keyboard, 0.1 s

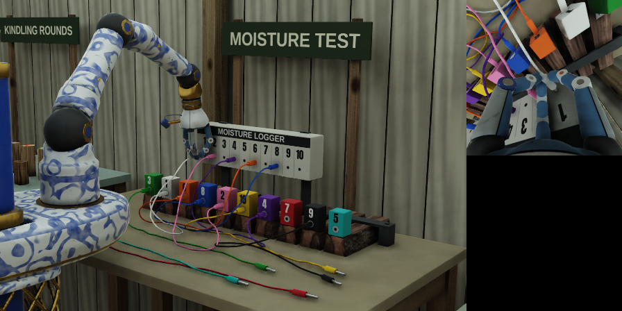R -107 383 2121, 11 99 12, 23 -14 96, 9, tips 0 -13 145, 15 7 146, -8 -1 142. Base. Camera 1364, 0 18 98, 100 -1 0

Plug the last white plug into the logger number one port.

> a2 s1 i3 e1 l2 z2
